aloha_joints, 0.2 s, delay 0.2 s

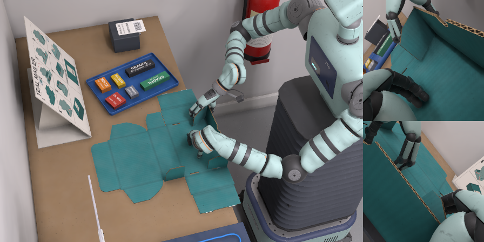R joints 37 42 -47 122 39 -95 87, 469 -124 827, 16 0 -99, 98 15 15, 52, tips 13 7 104, 18 71 105, 3 72 105. L joints 50 13 -23 75 85 -95 -22, 535 12 815, 5 0 -100, -9 100 -1, 48, tips 12 -8 104, 18 -69 105, 3 -69 105. Torso joints 227. Base. Camera 921 1069 2307, -19 -61 -77, -96 28 2
[0.873, 0.226, -0.407, 1.301, 1.483, -1.658, -0.388, 0.60, 0.012, -0.008, 0.104, 0.018, -0.069, 0.105, 0.003, -0.069, 0.105, 0.640, 0.730, -0.826, 2.127, 0.677, -1.651, 1.520, 0.64, 0.013, 0.007, 0.104, 0.018, 0.071, 0.105, 0.003, 0.072, 0.105, 0.227, 0.000, 0.000, 0.000]

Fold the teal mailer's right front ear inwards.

[0.865, 0.220, -0.407, 1.279, 1.470, -1.641, -0.416, 0.58, 0.013, -0.011, 0.104, 0.019, -0.071, 0.105, 0.003, -0.069, 0.105, 0.682, 0.660, -0.819, 2.097, 0.783, -1.750, 1.538, 0.09, 0.015, 0.037, 0.099, 0.018, 0.052, 0.103, 0.003, 0.062, 0.104, 0.227, 0.000, 0.000, 0.000]
